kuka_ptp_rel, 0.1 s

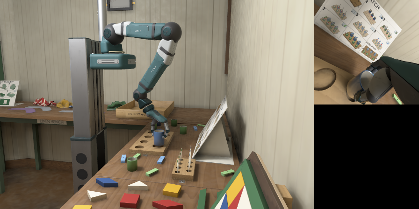R joints 22 86 131 -73 0, 321 -89 83, 0 0 -100, 93 -37 0, 50, tips 15 8 124, 21 73 125, 4 72 125. Torso joints 977. Base. Camera 444 -1296 456, -11 98 -17, 99 11 0

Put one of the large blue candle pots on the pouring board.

PTP_REL {A1 0.35, A2 0.19, A3 -0.07, A4 -0.10, A5 -0.03}
GRIP(35.2)
